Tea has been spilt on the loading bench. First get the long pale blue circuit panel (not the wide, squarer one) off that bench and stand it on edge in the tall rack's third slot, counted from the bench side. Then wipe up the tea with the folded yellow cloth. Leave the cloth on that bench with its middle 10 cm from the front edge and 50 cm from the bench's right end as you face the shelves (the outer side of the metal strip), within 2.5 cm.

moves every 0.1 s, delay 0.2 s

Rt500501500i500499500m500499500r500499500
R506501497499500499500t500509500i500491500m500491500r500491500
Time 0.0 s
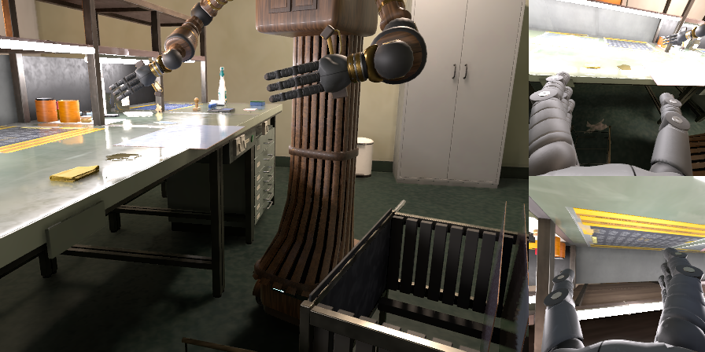C514 R362518669413550497508508401126t500425645i523574647m500574647r477574647e433439737 L512506488408522534533494594126t500576645i523426647m500426647r477426647e592476548

R516503493496499499500t500512500i500488500m500488500r500488500
R528506488493498497500t500511499i500489499m500489499r500489499
R539509485491498495500t500508499i500490499m500490499r500490499
R546510483489497494500t500507500i500489500m500489500r500489500
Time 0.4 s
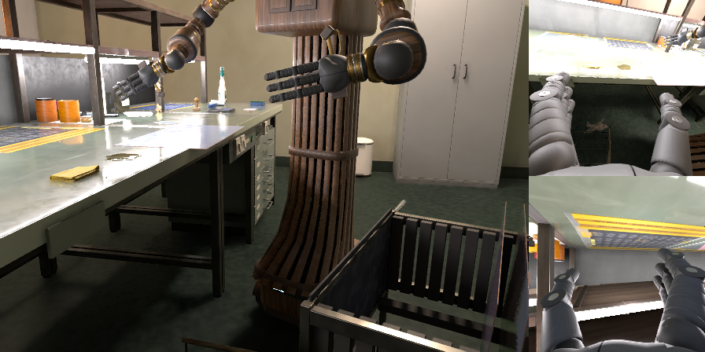C514 R366519666414551494509504400112t500434646i523563647m500563647r477563647e435441738 L511506488408522534533494594126t500576645i523426647m500426647r477426647e592476548

R548510483489497494500t500506500i500488500m500488500r500488500
R548510484489497493500t500507500i500488500m500488500r500488500
R547511484489497491500t500507500i500488500m500488500r500488500
R547511485489496491500t500508499i500488500m500488500r500488500
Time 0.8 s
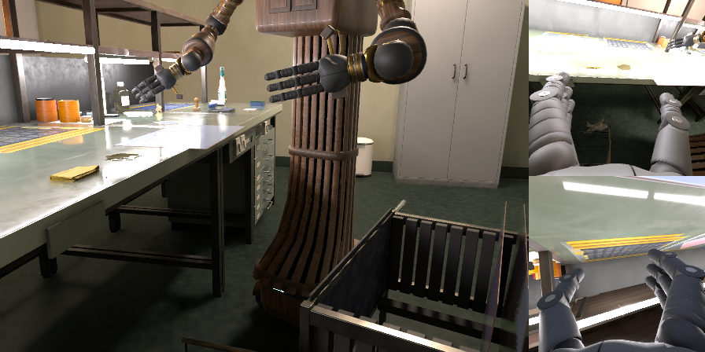C514 R386524659420557483512487402091t500442645i523550647m500550647r477550647e448449742 L512506488408522534533494594126t500576645i523426647m500426647r477426647e592476548

R547510485489496491500t500509499i500488500m500488500r500488500
R548509485489496490500t500510500i500488500m500488500r500488500
R548508485488496490500t500511500i500489500m500489500r500489500
R548508486488496490500t500511500i500495500m500495500r500495500
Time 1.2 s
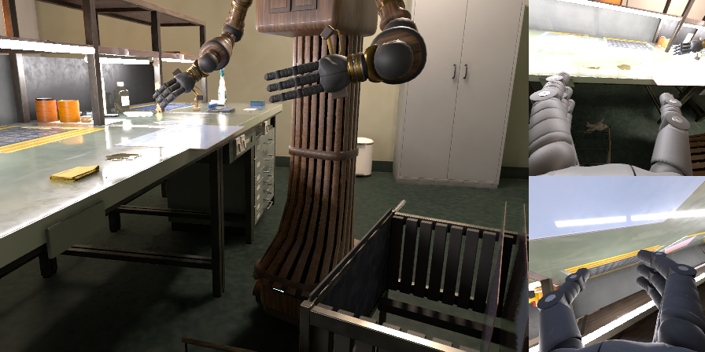C514 R407528652429563469514469406068t500450645i523536647m500536647r477536647e466456745 L512506488408522534533494594126t500576645i523426647m500426647r477426647e592476548

R548508486487495490500t500511500i500495500m500495500r500495500
R548508486486495490500t500512500
R548507486486495491500t500508500i500499500m500499500r500499500
R546507488485495491500t500507499i500495499m500495499r500495499
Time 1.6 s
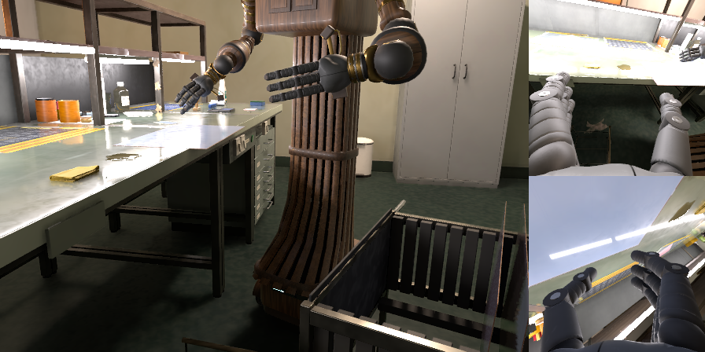C514 R428532645441565452514450414048t500462645i523528647m500528647r477528647e488460746 L512506488408522534533494594126t500576645i523426647m500426647r477426647e592476548

R544506490484495492500t500503500i500499500m500499500r500499500
R542506493483496493500t500505499i500497500m500497500r500497500
R540506496482498493500t500512497i500495499m500495499r500495499
R536506500484498494500t500502500i500499500m500499500r500499500
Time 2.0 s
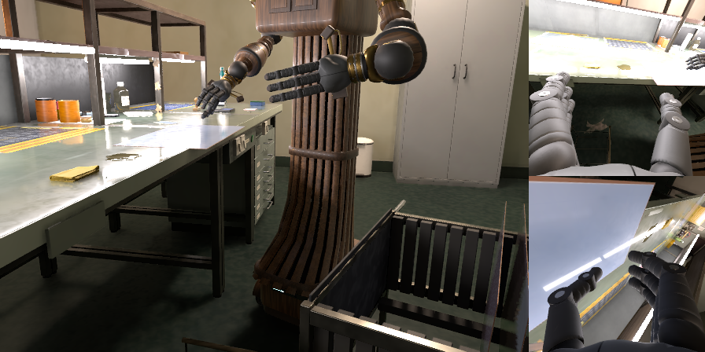C514 R448534639451558435512431429038t500469645i523525646m500525646r477525646e510458743 L512506488408522534533494594126t500576645i523426647m500426647r477426647e592476548

R528505503486499496500i500503500m500503500r500503500
R522504506488501497500
R522505510487502498500
R527508516485503498500
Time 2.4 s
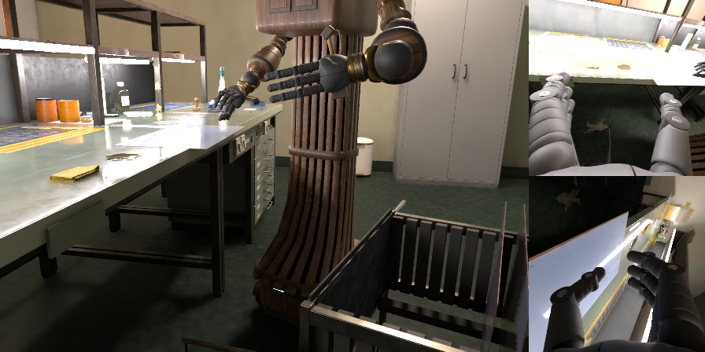C514 R463536639455545423507416447033t500473644i523524646m500524646r477524646e524455739 L512506488408522534533494594126t500576645i523426647m500426647r477426647e592476548

R530510525484505498500
R530510534484507499500
R527511541486508500500
R523512545488508500500
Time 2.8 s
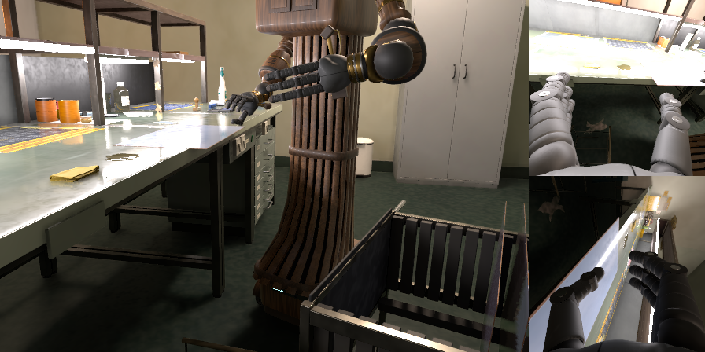C514 R476540649450526418501405469037t500472645i523526646m500526646r477526646e533453736 L512506488408522534533494594126t500576645i523426647m500426647r477426647e592476548

R519511546490507500500
R516510547493506500500
R515510548494506500500
R514509549495506500500
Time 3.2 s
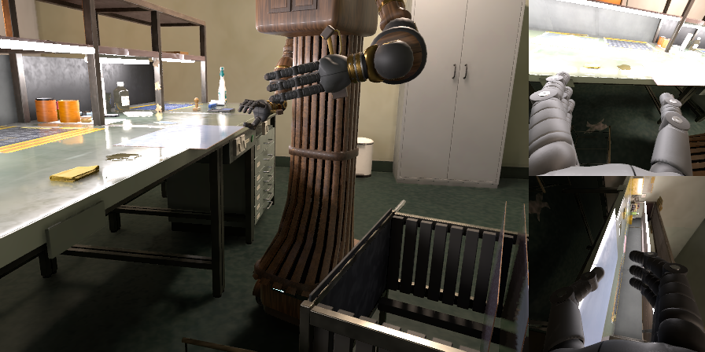C514 R485545670441514421498401483037t500472645i523527646m500527646r477527646e533454735 L512506488408522534533494594126t500576645i523426647m500426647r477426647e592476548

R513507549496506500500
R512505549496505499500
R510503544496504498500
R508501534497504498500
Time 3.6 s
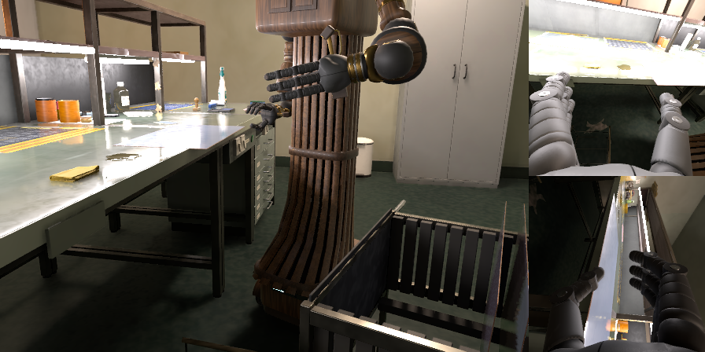C514 R490547689435510424497401489037t500472645i523527646m500527646r477527646e531456735 L512506488408522534533494594126t500576645i523426647m500426647r477426647e592476548

R506500520
R503500508499501499500
R501500501
hold
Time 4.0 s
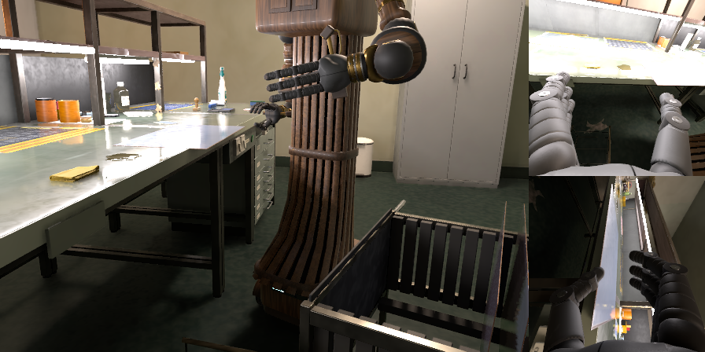C514 R493548701432509427494400493037t500472645i523527646m500527646r477527646e528457735 L512506488408522534533494594126t500576645i523426647m500426647r477426647e592476548

hold
R497508501499499501500t500508500i500492500m500492500r500492500
R495516503498498502500t500502500i500499500m500499500r500499500
R491519503497497503500t500511497i500495499m500495499r500495499
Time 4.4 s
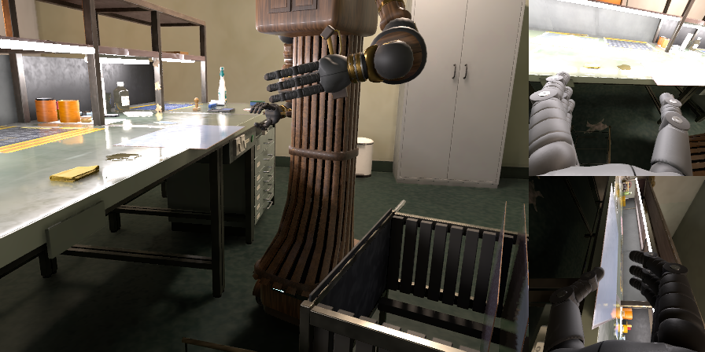C514 R493548702432509427494400494036t500472645i523526646m500526646r477526646e528458735 L512506488408522534533494594126t500576645i523426647m500426647r477426647e592476548

R489519504497497503500t500504500i500496500m500496500r500496500
R486519505497498502500
R481515507498498502500t500502502i500497501m500497501r500497501
R475510509t500503501i500496500m500496500r500496500
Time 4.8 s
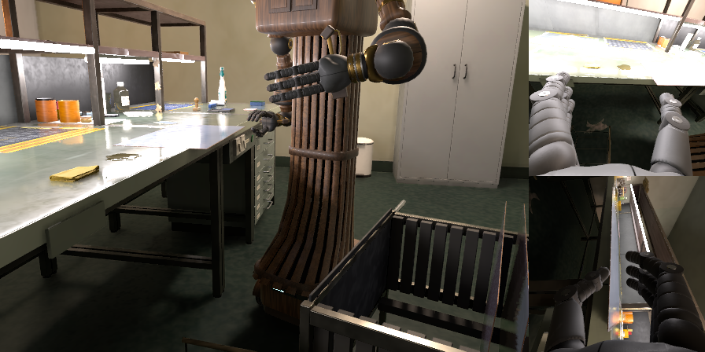C514 R489556703435502424498400498023t500480644i523521646m500521646r477521646e520470728 L512506488408522534533494594126t500576645i523426647m500426647r477426647e592476548

R472504511499500501500t500508498i500496499m500496499r500496499
R473501511t500518493i500490497m500490497r500490497
R476500510500500500500t500504499i500498500m500498500r500498500
R482499508t500506498i500497499m500497499r500497499
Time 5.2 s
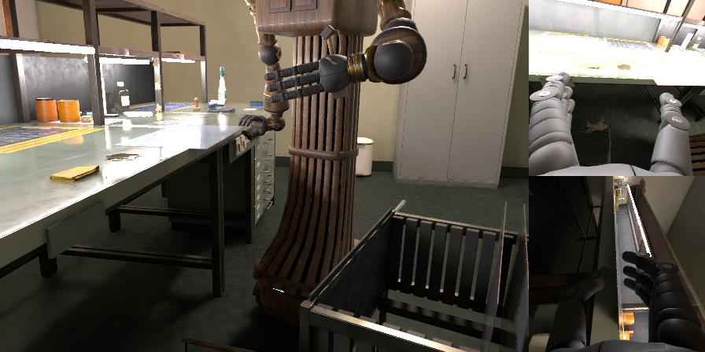C514 R478560707436500423501400500014t500484644i523516646m500516646r477516646e507481720 L512506488408522534533494594126t500576645i523426647m500426647r477426647e592476548

R490499505t500491504i500504502m500504502r500504502
Rt500490503i500503501m500503501r500503501
Rt500489503
Rt500496501
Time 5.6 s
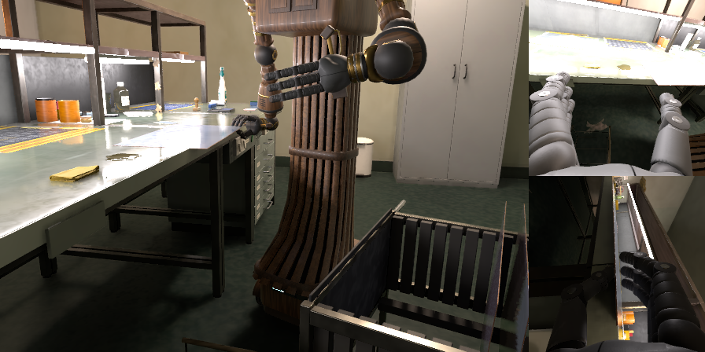C514 R472560710436500423500400500009t500487644i523514646m500514646r477514646e503481721 L512506488408522534533494594126t500576645i523426647m500426647r477426647e592476548

Rt500505500i500496500m500496500r500496500
Rt500506499
Rt500506499i500496500m500496500r500496500
Rt500505500i500496500m500496500r500496500
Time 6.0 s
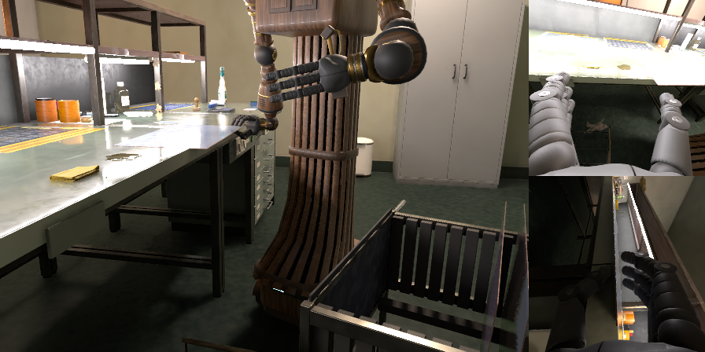C514 R472560710436500423500400500011t500484645i523513646m500513646r477513646e503481721 L512506488408522534533494594126t500576645i523426647m500426647r477426647e592476548

Rt500504500i500496500m500496500r500496500
Rt500504500i500496500m500496500r500496500
R500500500t500505500i500495500m500495500r500495500
Ri500495500m500495500r500495500
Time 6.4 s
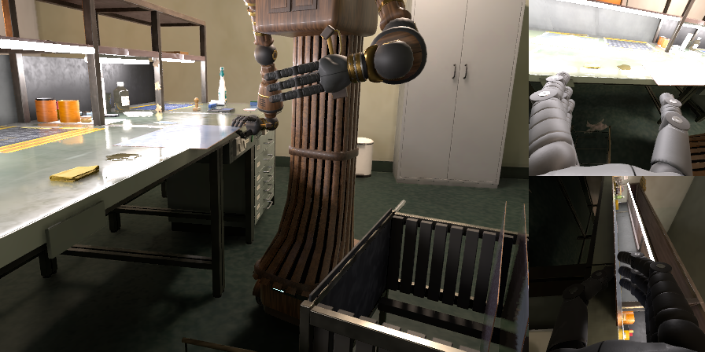C514 R472560710436500423500400500002t500489645i523509646m500509646r477509646e503481721 L512506488408522534533494594126t500576645i523426647m500426647r477426647e592476548

Rt500503498i500499499m500499499r500499499
Rt500513493i500495497m500495497r500495497
Rt500522487i500490494m500490494r500490494
Rt500525485i500487494m500487494r500488494
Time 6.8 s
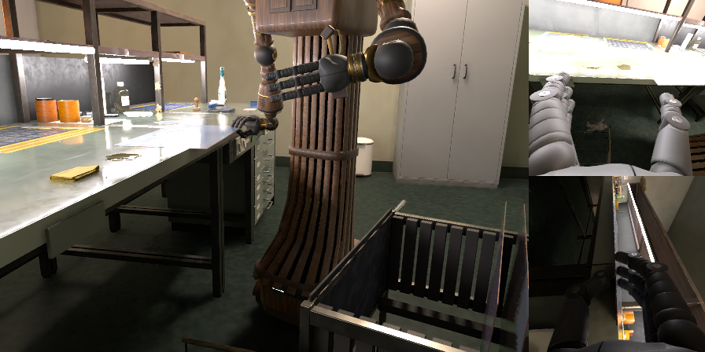C514 R472560710436500423500400500000t500491644i523507646m500507646r477507646e503481721 L512506488408522534533494594126t500576645i523426647m500426647r477426647e592476548

R501500499i500487494r500487494
R504499495500502500500
R507498490500503500500
R509498487500503500500
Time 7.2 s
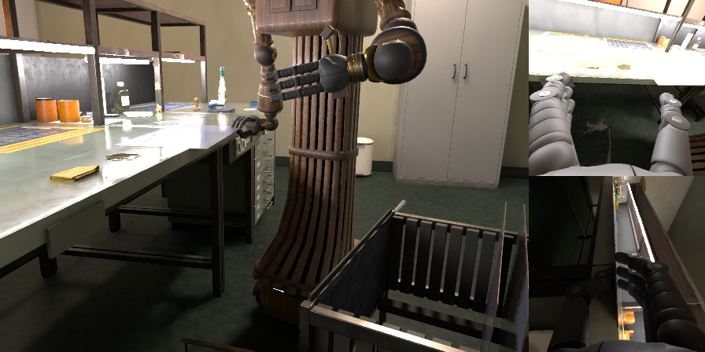C514 R472560709436500423500400500000t500492644i523506646m500506646r477506645e503481721 L512506488408522534533494594126t500576645i523426647m500426647r477426647e592476548

R508498488500503500500
hold
R501499498
R500500500
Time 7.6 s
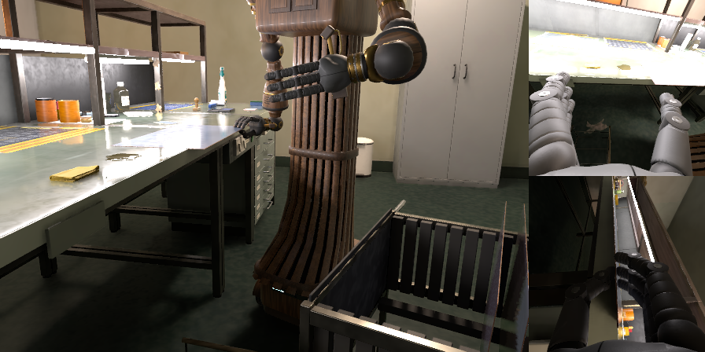C514 R475559705433500426500400500000t500492644i523506645m500506646r477506645e510477725 L512506488408522534533494594126t500576645i523426647m500426647r477426647e592476548

hold
hold
Rt500517491i500491496m500491496r500491496
Rt500505498i500497499m500497499r500497499
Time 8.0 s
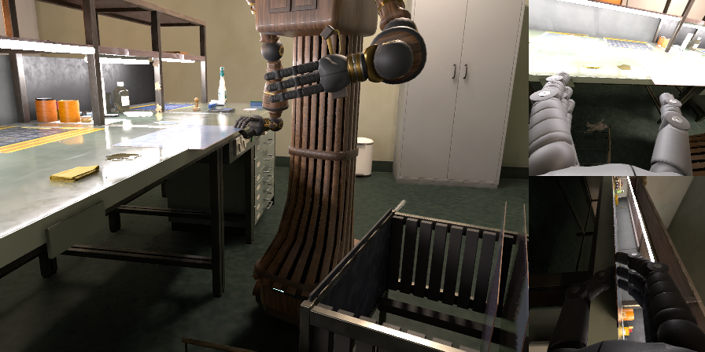C514 R475559704433500426500400500000t500492644i523506645m500506646r477506645e510477725 L512506488408522534533494594126t500576645i523426647m500426647r477426647e592476548

Rt500499500i500501500m500501500r500501500
Rt500498500i500502500m500502500r500502500
Rt500498499i500504500m500504500r500504500
Rt500497499i500505500m500506500r500506500
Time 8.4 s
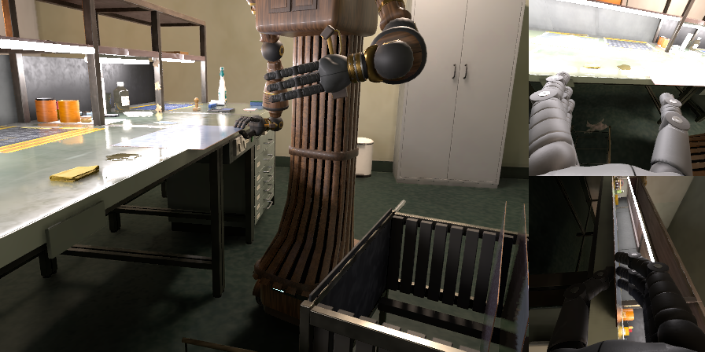C514 R475559704433500426500400500000t500490645i523507646m500506646r477506646e510477725 L512506488408522534533494594126t500576645i523426647m500426647r477426647e592476548

Rt500495500i500506501m500507501r500507501
Rt500494500i500505501
Rt500496501i500504501
Rt500498500m500502500r500502500
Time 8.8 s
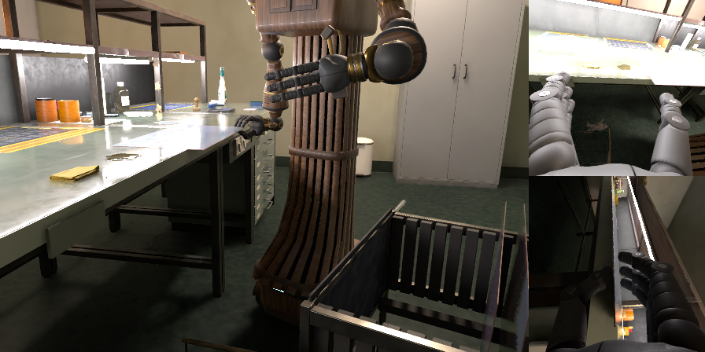C514 R475559704433500426500400500009t500485644i523512646m500512646r477512646e510477725 L512506488408522534533494594126t500576645i523426647m500426647r477426647e592476548

hold
Rm500501500r500501500
R499500499
R496500496
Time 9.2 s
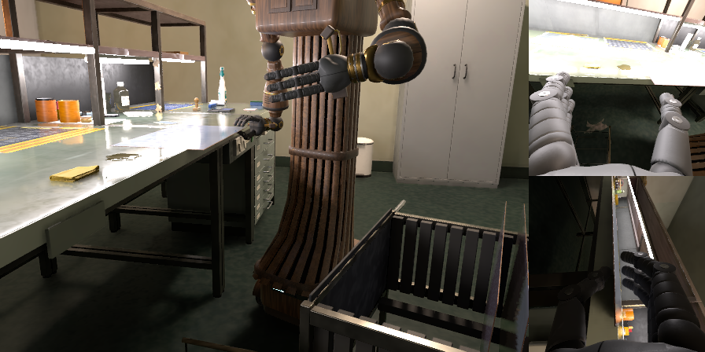C514 R475559705433500426500400500014t500483644i523515647m500515646r477515646e510477725 L512506488408522534533494594126t500576645i523426647m500426647r477426647e592476548

R494500493
R496500495
R499500498
hold
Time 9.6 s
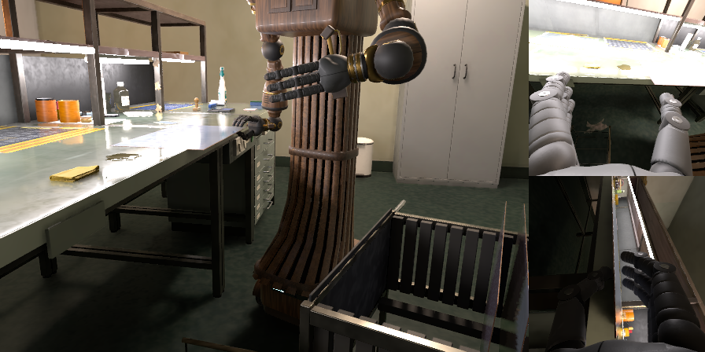C514 R474559702433500426500400500015t500483644i523515647m500515646r477515646e510476725 L512506488408522534533494594126t500576645i523426647m500426647r477426647e592476548

hold
R499500499t500504500i500495500m500496500r500496500
R498500498
Ri500495500m500495500r500495500
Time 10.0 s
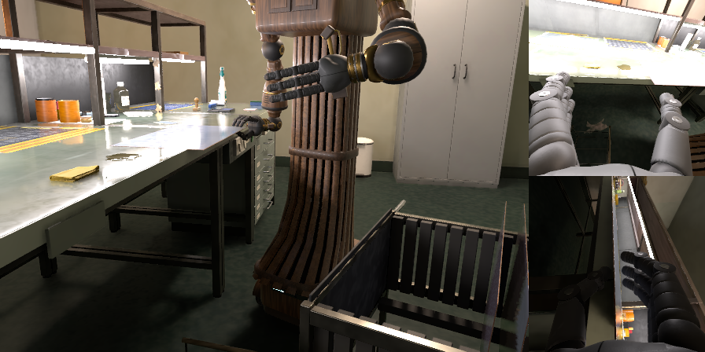C514 R474560702433500426500400500014t500483644i523515647m500515646r477515646e510476726 L512506488408522534533494594126t500576645i523426647m500426647r477426647e592476548

Rt500504501i500494500m500495500r500495500
Rt500504501i500495500m500495500r500495500
Rt500504500i500495500m500495500r500495500
Rt500505500m500495500r500495500
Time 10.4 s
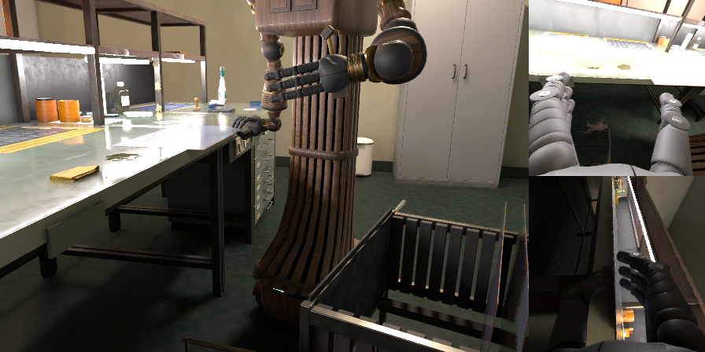C514 R473560702433500426500400500005t500487645i523508647m500509647r477509647e510476726 L512506488408522534533494594126t500576645i523426647m500426647r477426647e592476548

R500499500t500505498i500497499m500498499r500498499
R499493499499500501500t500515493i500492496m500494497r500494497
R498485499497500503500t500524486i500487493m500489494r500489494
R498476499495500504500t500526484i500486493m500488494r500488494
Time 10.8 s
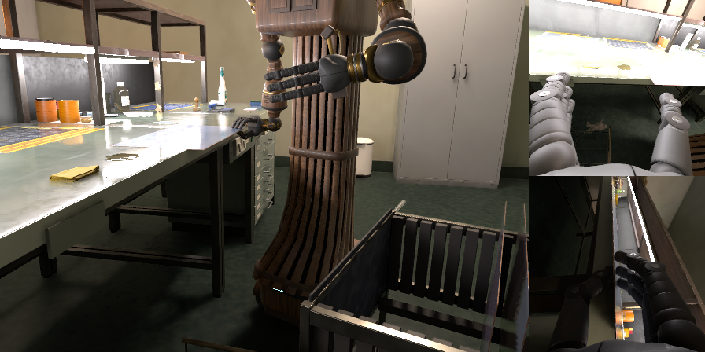C514 R473559702433500426500400500000t500489645i523505647m500505646r477505646e511476726 L512506488408522534533494594126t500576645i523426647m500426647r477426647e592476548

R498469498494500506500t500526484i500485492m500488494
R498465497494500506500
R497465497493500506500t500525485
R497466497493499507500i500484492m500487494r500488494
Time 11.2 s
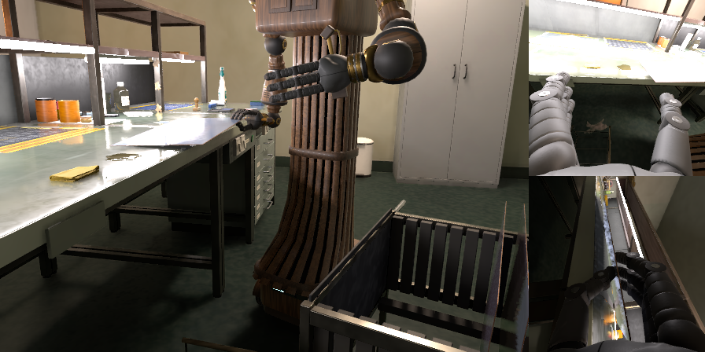C514 R472548701433490427507401507000t500491644i523505646m500505646r477504646e513470731 L512506488408522534533494594126t500576645i523426647m500426647r477426647e592476548

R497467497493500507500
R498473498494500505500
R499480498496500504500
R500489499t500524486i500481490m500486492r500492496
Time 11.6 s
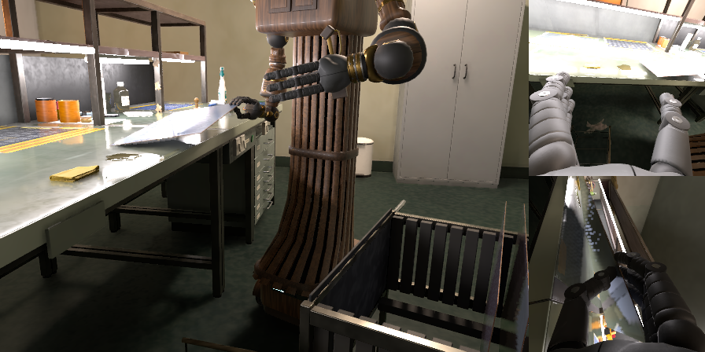C514 R471532700435476428516403518000t500492643i523507647m500505646r477502645e516461739 L511506488408522534533494594126t500576645i523426647m500426647r477426647e592476548

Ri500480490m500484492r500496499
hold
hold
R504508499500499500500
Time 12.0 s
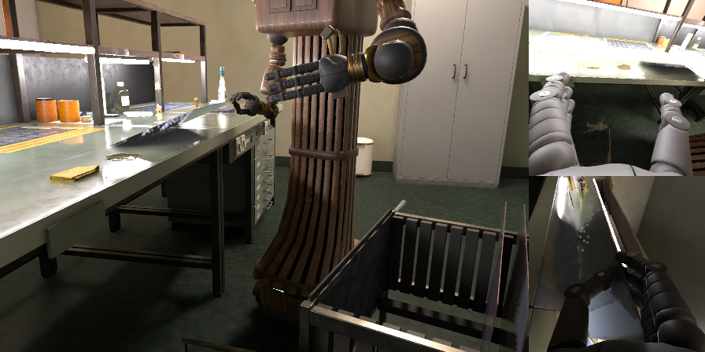C514 R471530699435475428517403519000t500492643i523507647m500506647r477500644e517459740 L512506488408522534533494594126t500576645i523426647m500426647r477426647e592476548

R507519498502499498500
R510529497505499496500
R511536498507499494500
R509540498508500494500
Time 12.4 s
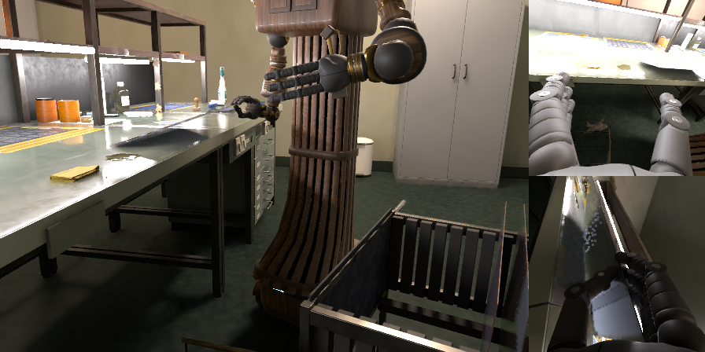C514 R473536699435478427514402516000t500492643i523506647m500506647r477501645e517462738 L512506488408522534533494594126t500576645i523426647m500426647r477426647e592476548

R506539499508500494500t500523487i500484492m500484491r500494496
R504532499507500494500
R502525500506500495500t500524486i500487493r500491495
R501517500504500497500
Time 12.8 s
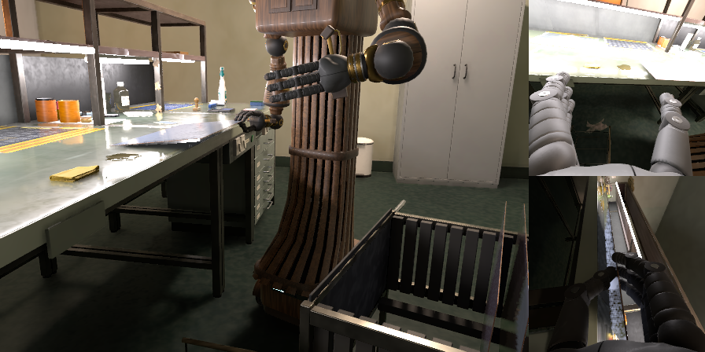C514 R476553698435492425505400506000t500491644i523502645m500505646r477503646e515471729 L512506488408522534533494594126t500576645i523426647m500426647r477426647e592476548

R500510500502500498500i500489495m500486492
R500504500
R500501500501501499500
R500500500501501499500
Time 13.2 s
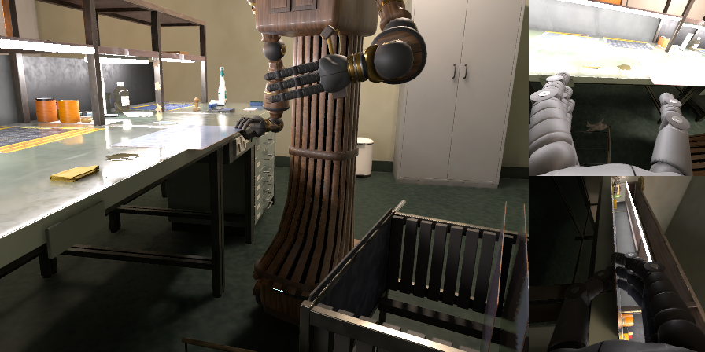C514 R477559698435498424501400501000t500491644i523502645m500505646r477504646e512476725 L512506488408522534533494594126t500576645i523426647m500426647r477426647e592476548

hold
Rm500485492r500488494
Rt500519490i500492496m500489494r500491496
Rt500507497i500497499m500496498r500497499
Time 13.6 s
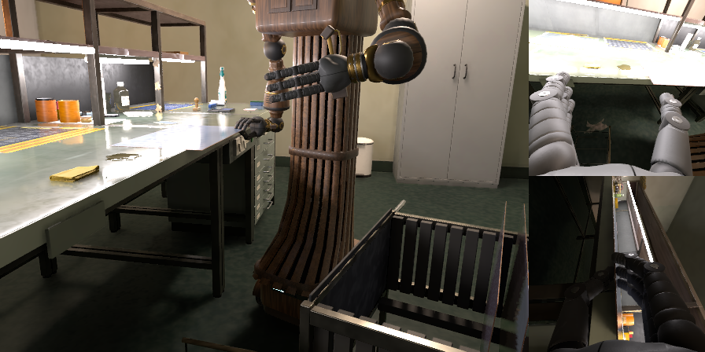C514 R477560698434499425501400500000t500491644i523502645m500505646r477505646e512476725 L512506488408522534533494594126t500576645i523426647m500426647r477426647e592476548

Rt500499500i500501500m500501500r500501500
Rt500498500i500502500m500502500r500502500
Rt500497500i500503500m500503500r500503500
Rt500497500i500504500m500504500r500504500
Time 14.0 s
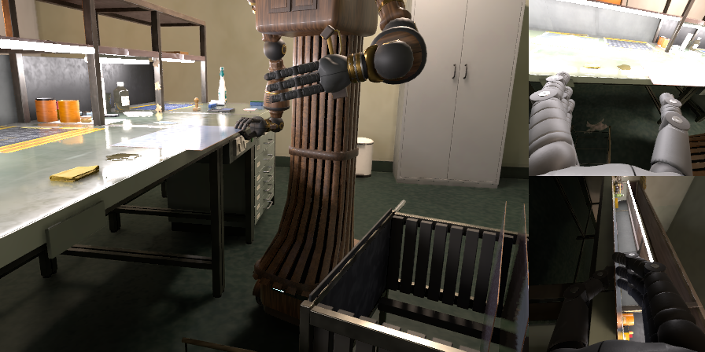C514 R477560698434499425500400500000t500489645i523503646m500506646r477506646e513476725 L512506488408522534533494594126t500576645i523426647m500426647r477426647e592476548

Rt500492500i500512501m500508500r500509500
Rt500494500m500508500
Rt500497500i500508501
hold
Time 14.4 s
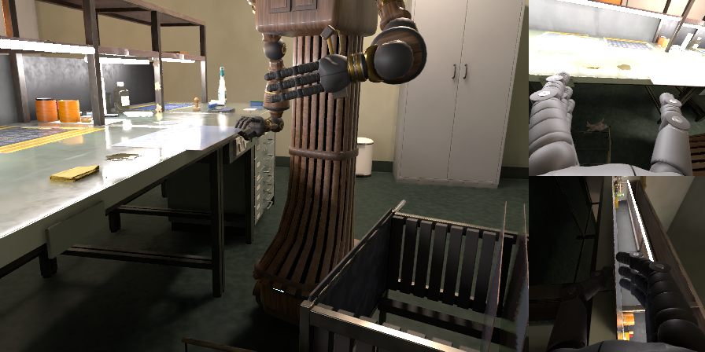C514 R477560698434500425500400500009t500484645i523511646m500511646r477512646e513476725 L512506488408522534533494594126t500576645i523426647m500426647r477426647e592476548

hold
hold
hold
hold
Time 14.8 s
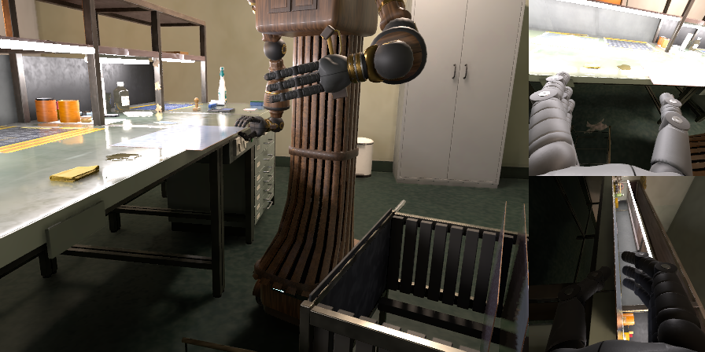C514 R477560698434500425500400500016t500482645i523516646m500516646r477516646e513476725 L512506488408522534533494594126t500576645i523426647m500426647r477426647e592476548

R499500501
R494500505
R489500509
R487500511
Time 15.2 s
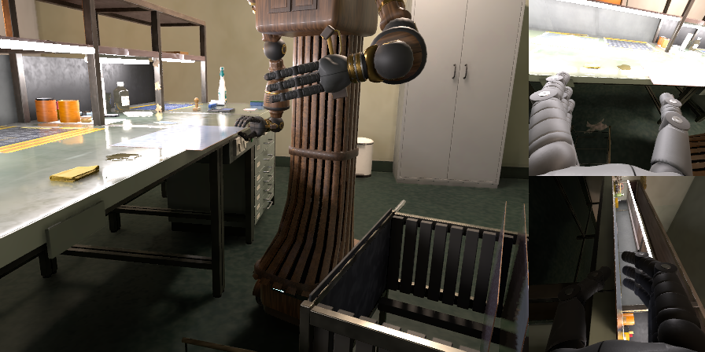C514 R476560699434500425500400500016t500483645i523516646m500516646r477516646e512476725 L512506488408522534533494594126t500576645i523426647m500426647r477426647e592476548

R488500510500501500500
R492500506
hold
hold
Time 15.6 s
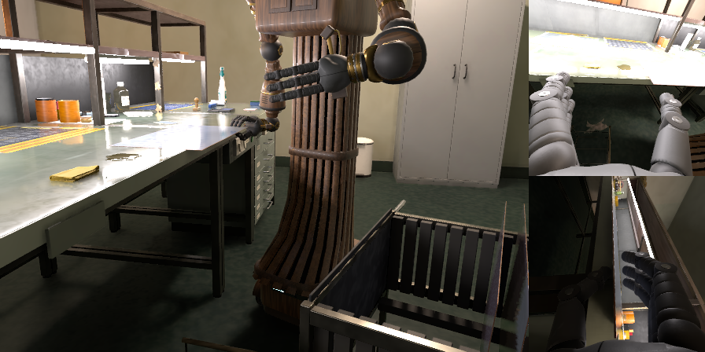C514 R471560703433500425500400500016t500483645i523516646m500516646r477516646e509476726 L512506488408522534533494594126t500576645i523426647m500426647r477426647e592476548

hold
R500500499t500505500i500495500m500496500r500496500
R499500499
R499500499t500505500i500495500m500496500r500496500
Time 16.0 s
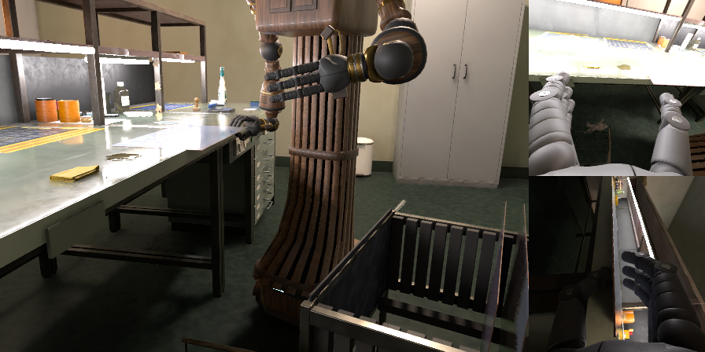C514 R471560703433500425500400500015t500483645i523516647m500516646r477516646e509477726 L512506488408522534533494594126t500576645i523426647m500426647r477426647e592476548

Rt500505500i500495500m500495500r500496500
Rt500505500i500495500r500496500
Rt500505500i500495500m500495500r500496500
Rt500505500i500495500m500495500r500495500
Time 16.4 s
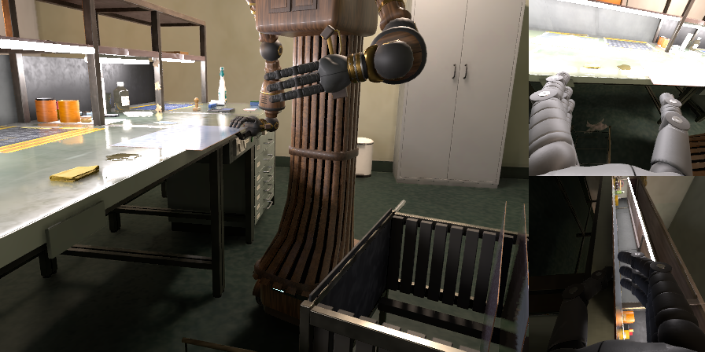C514 R470560702433500425500400500004t500488645i523510647m500511646r477511646e509476726 L512506488408522534533494594126t500576645i523426647m500426647r477426647e592476548

R500498500t500499500m500495500r500495500
R499492500499500501500t500506497i500497498m500498499r500498499
R498485499497500503500t500517491i500492496m500494497r500495497
R498476498494500505500t500527485i500488494m500490494r500490494
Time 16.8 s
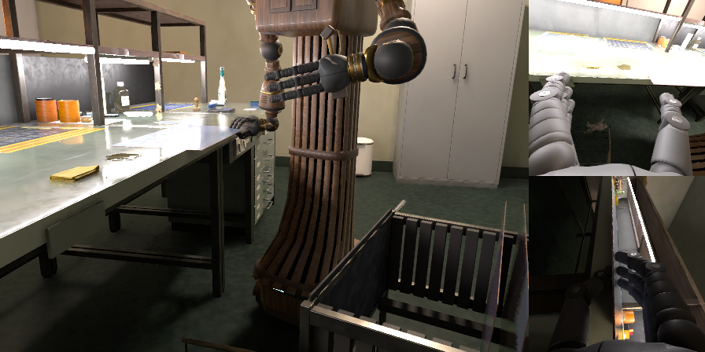C514 R470559702433500425500400500000t500489646i523506647m500506647r477506647e509476726 L512506488408522534533494594126t500576645i523426647m500426647r477426647e592476548

R498468497493500506500t500527484i500487494m500488494r500488494
R498465497493500506500i500486493m500487493r500487493
R498466497492500507500
R497466497492500507500
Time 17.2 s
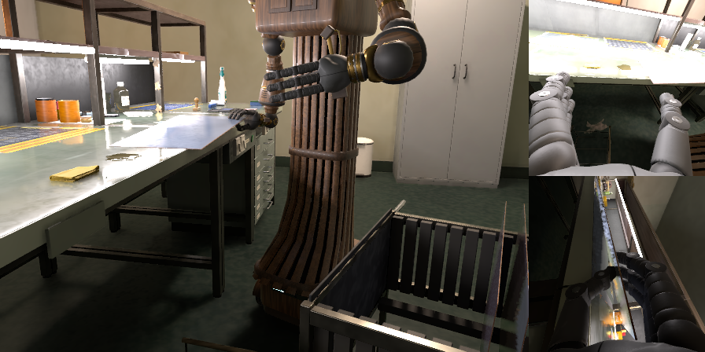C514 R469548701434489426507401508000t500492644i523505646m500505646r477506646e511471732 L512506488408522534533494594126t500576645i523426647m500426647r477426647e592476548

R497467497493500507500
R498471497493500507500t500527484i500489494m500489494r500488494
R499478498493500506500
R499487499494500505500
